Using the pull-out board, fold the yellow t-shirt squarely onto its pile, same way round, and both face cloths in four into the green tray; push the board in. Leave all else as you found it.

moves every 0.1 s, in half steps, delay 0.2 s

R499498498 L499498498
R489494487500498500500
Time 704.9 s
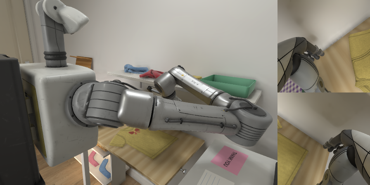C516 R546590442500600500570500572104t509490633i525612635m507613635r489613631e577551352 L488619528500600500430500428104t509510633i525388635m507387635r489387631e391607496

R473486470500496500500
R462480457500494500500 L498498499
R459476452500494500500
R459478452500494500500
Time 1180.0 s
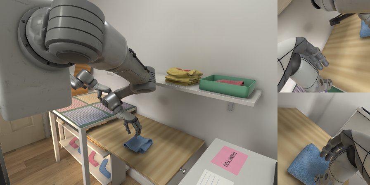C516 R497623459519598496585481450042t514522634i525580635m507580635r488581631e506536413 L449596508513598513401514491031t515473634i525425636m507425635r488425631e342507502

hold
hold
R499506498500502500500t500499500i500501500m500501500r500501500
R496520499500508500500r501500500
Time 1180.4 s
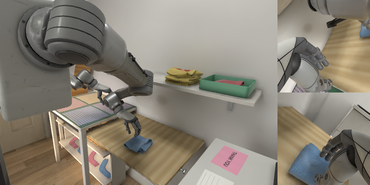C516 R497624459520598495582481446042t514522634i525580635m507580635r488581631e505538413 L449596508513598513401514491031t515473634i525425636m507425635r488425631e342507502

R494528498500510500500t500498500i500502500m500502500r500501500
R494530498501510498500m500501500r500501500
R496528499501508498500
R498526499
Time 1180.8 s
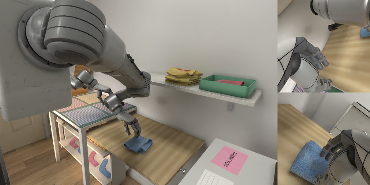C516 R496627460520598494580481443044t514521634i525581635m507581635r489581631e501540413 L449596508513598513401514491031t515473634i525425636m507425635r488425631e342507502

R499522498500502500500
R501520496
R501514496
hold
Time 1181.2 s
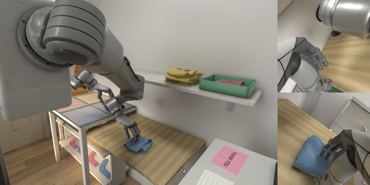C516 R496633460520598493577480440046t514520634i525582636m507582636r489582631e495543414 L449596508513598513401514491031t515473634i525425636m507425635r488425631e342507502

hold
R501498498
R498504499
R496508499
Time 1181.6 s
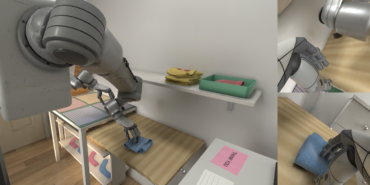C516 R496635460520598493577480440046t514520634i525582636m507582635r489582631e493544414 L449596508513598513401514491031t515473634i525425636m507425635r488425631e342507502

R499508498
R499508498t500502500i500498500m500498500r500498500
R501506496i500498500m500499500r500495500
R503504495499500498500t500508499i500495499m500497499r500495500
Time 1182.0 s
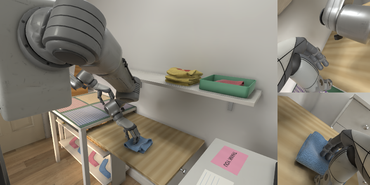C516 R496637460521598493577479440046t514520634i525582636m507582635r489582631e491545414 L449596508513598513401514491031t515473634i525425636m507425635r488425631e342507502

R506504493t501514498i500492499m500495499r500496500
R506504493497500495500t501514498i500492499r500497500
R504502493t501516496i499489498m500494499r500496500
R504502493499500496500t500514496i499489498m500493499r500496500
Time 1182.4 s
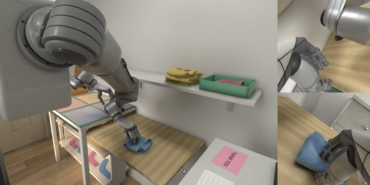C516 R497637460522597492577478440032t515530633i525578635m507579634r489577631e490545414 L449596508513598513401514491031t515473634i525425636m507425635r488425631e342507502

R504502493499502498500t500511497i499490498m500493499r500496500
R504502493497502497500t499506499i500492499m500494500r500496500
R504502493497500497500t499506499i500492499m500494500r500496500
R504502493499500496500t499507498i499492498m500494499r500496500
